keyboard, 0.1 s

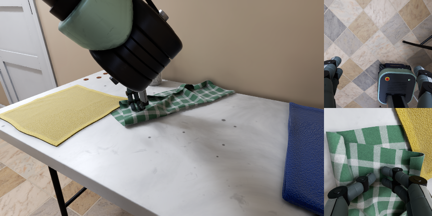R -84 321 611, -3 100 5, -54 -6 84, 9, tips 0 -12 144, 12 14 146, -12 14 146. L -824 319 530, 0 100 0, 97 0 25, 126, tips 0 75 145, 12 -74 147, -12 -74 147. Camera 1078, -1 47 88, 100 2 0

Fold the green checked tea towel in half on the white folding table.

R> d2 s8 q1 x9 thumb 0 1 -1 index 0 -1 0 middle 0 -1 0
